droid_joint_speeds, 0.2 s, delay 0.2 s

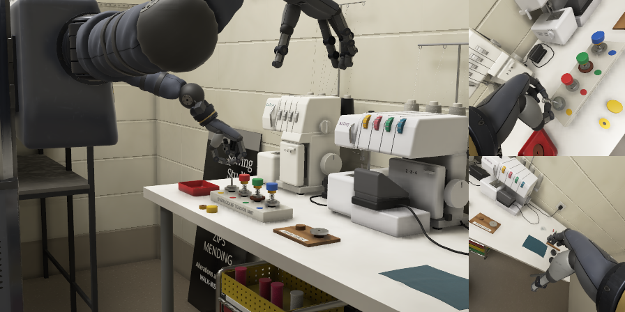R joints 92 91 -52 129 92 -92 39, 381 -362 1138, 0 0 -100, 100 0 0, 96, tips 15 -12 123, 21 106 124, 4 106 125, -13 107 122, -28 104 102. L joints 91 69 -112 104 68 -35 28, 545 322 847, -1 0 -100, -94 33 1, 3, tips 17 -33 106, 18 -57 108, 7 -44 64, -10 -42 57, -22 -41 52. Torso joints 657. Base. Camera -169 -1252 1134, 42 90 -15, 91 -42 1

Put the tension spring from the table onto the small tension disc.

[0.00, 0.01, 0.00, 0.00, 0.00, 0.01, -0.01, 0.00, 0.000, 0.000, 0.000, 0.000, 0.000, 0.000, 0.000, 0.000, 0.000, 0.000, 0.000, 0.000, 0.000, 0.000, 0.000, -0.04, -0.03, 0.00, -0.04, -0.03, 0.04, 0.02, 1.00, 0.000, 0.000, 0.000, 0.000, 0.000, 0.000, 0.000, 0.000, 0.000, 0.000, 0.000, 0.000, 0.000, 0.000, 0.000, 0.000, 0.000, 0.000, 0.00]
